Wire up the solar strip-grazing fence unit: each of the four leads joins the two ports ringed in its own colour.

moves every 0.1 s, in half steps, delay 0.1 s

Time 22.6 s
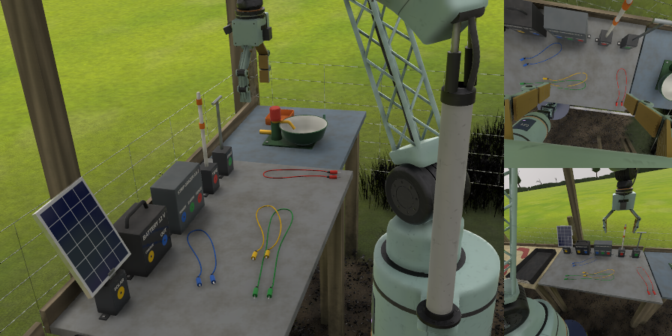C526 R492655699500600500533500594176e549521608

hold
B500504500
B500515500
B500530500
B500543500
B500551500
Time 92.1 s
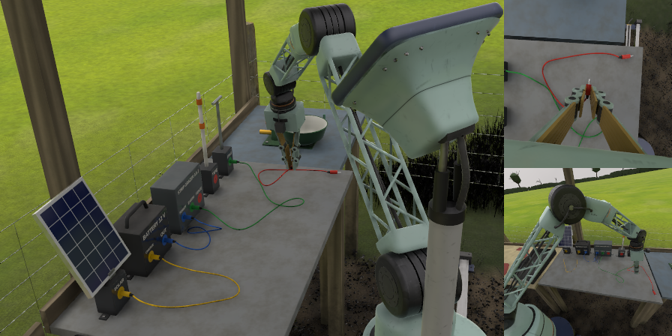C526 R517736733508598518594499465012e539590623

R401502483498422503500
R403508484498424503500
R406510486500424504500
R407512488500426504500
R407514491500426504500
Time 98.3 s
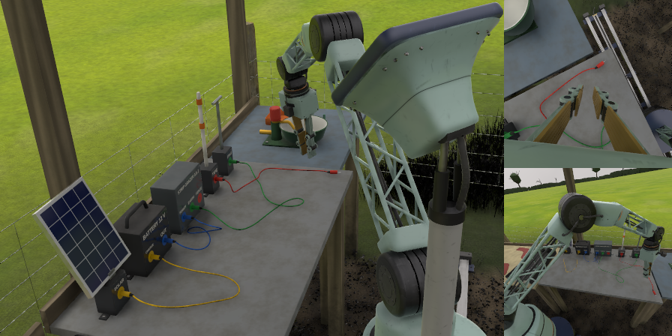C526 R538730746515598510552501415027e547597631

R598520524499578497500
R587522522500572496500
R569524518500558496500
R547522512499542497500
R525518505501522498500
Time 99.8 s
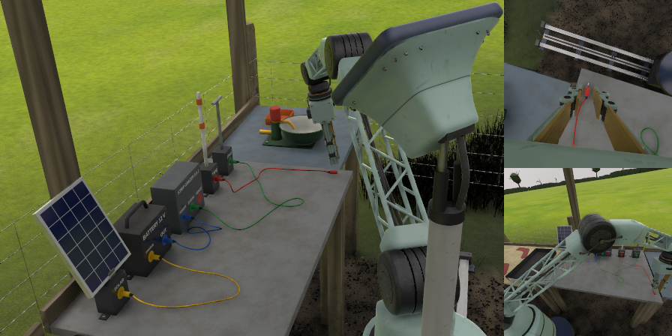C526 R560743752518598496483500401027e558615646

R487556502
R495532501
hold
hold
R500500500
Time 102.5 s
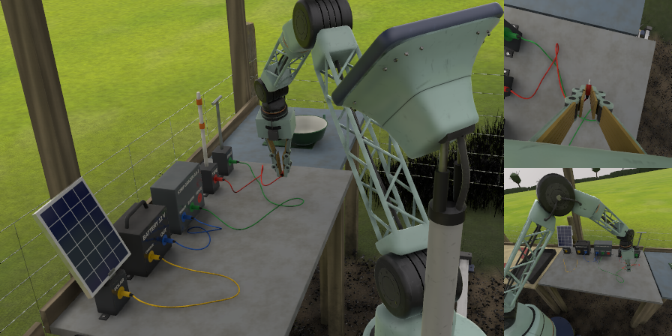C526 R508736719506598520598498480012e536582613

R387506435495420504500
R390508439495422504500
R389510443495422504500
R387514447496422502500
R387522456496424502500
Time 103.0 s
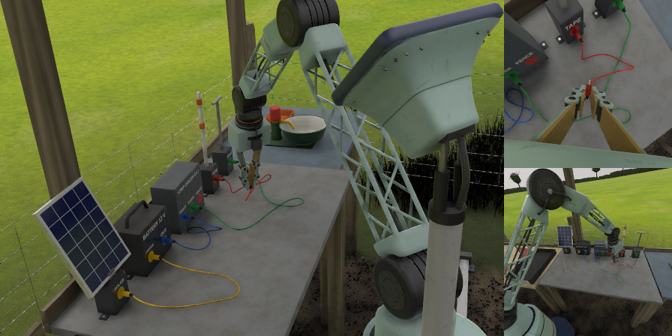C526 R478737701492598517585498552012e526579605

R386524464497426505500
R402520485497436505500
R424516503497452505500
R452508511497470505500
R475506511500484504500
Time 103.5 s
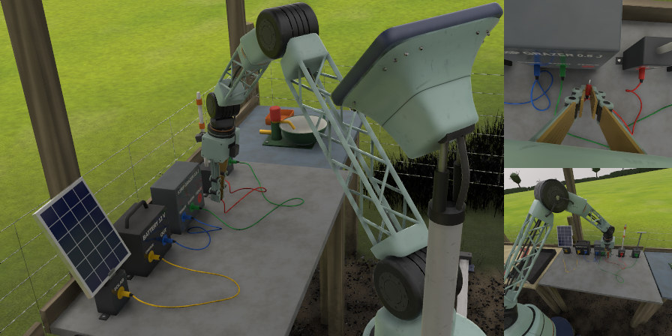C526 R452742693485598508540499592012e514586607

R491500507
R498500503
hold
hold
hold
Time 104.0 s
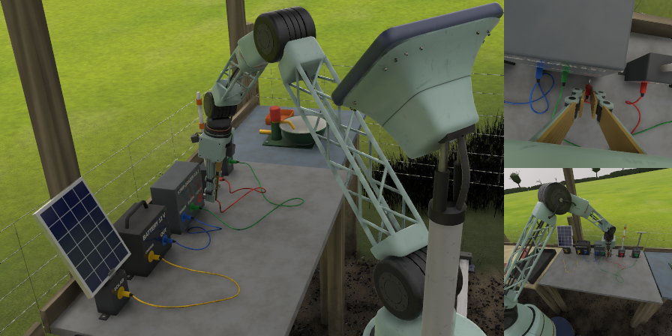C526 R448742695482598507533500594012e513588608

R493502503
R488502504
R485502505
R485500505
R483500506
R480500507
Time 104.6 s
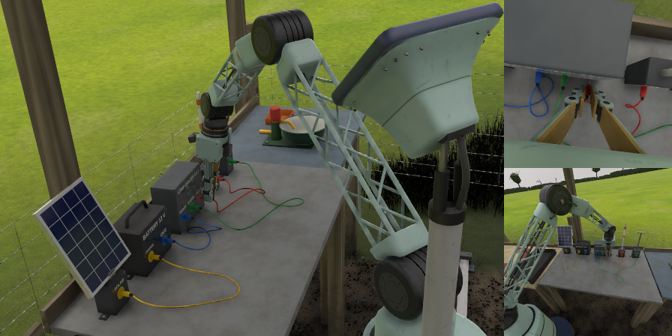C526 R446742696482598506533500594012e511590609

R479500508
R479500508
R479500508
R481500508
hold
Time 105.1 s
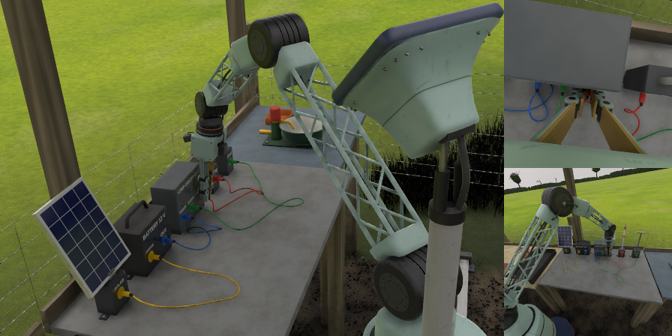C526 R442742697484599506533500594012e509592610

hold
R493500503
R497500501
R500500500
R500500500
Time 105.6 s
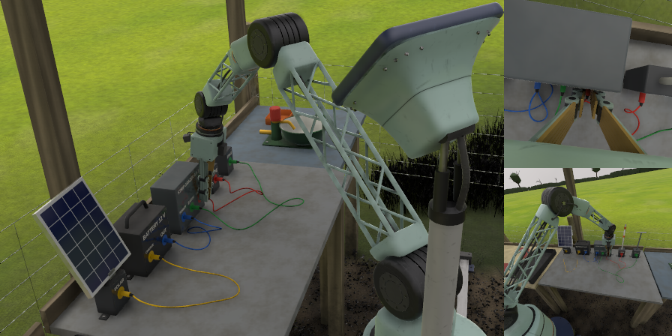C526 R442742697483598507533499594012e509592610

hold
hold
R501500498500500500515
hold
hold
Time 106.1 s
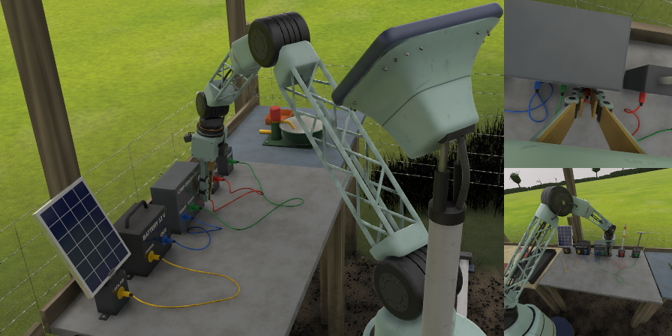C526 R442742697482598507533500594014e509591610

R500500500
hold
hold
R500496500
R501490498
R507470497
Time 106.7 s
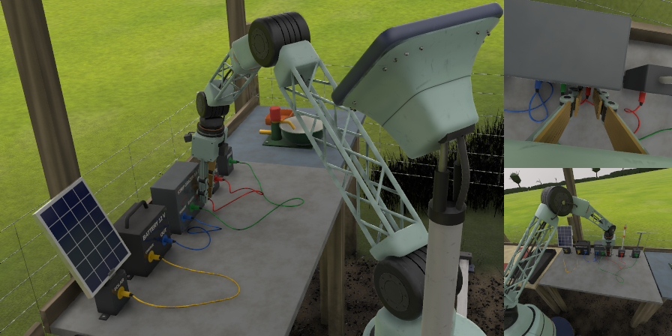C526 R443742697482598507533500594027e510591610

R515446495
R531426491
R547424484
R559428479
R563438477
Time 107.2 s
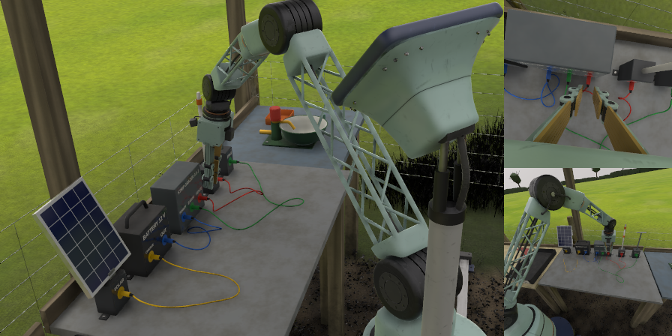C526 R450726694482598507533499594028e516582603

R559450479
R551464481
R536478487
R517488494
R507496497
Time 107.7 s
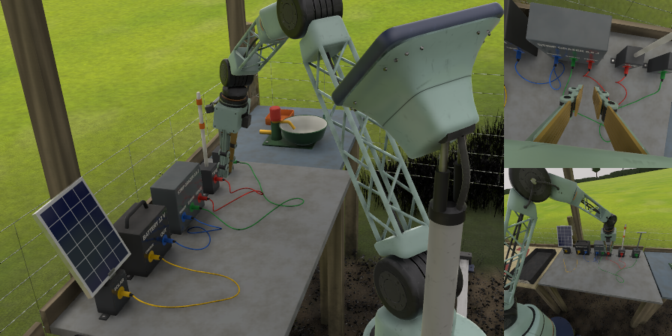C526 R463715689481598508533499594028e527571595

hold
R500500500
hold
hold
hold
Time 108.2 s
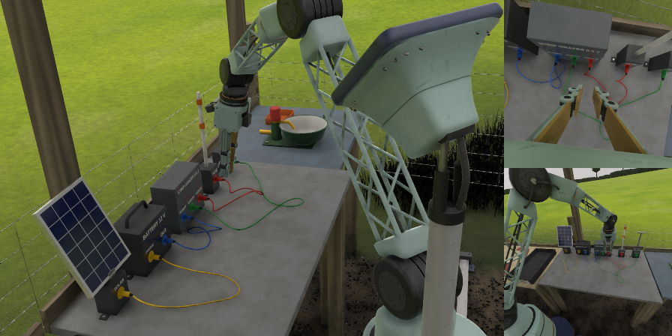C526 R464715689482598507533500594028e527571595

hold
hold
hold
hold
hold
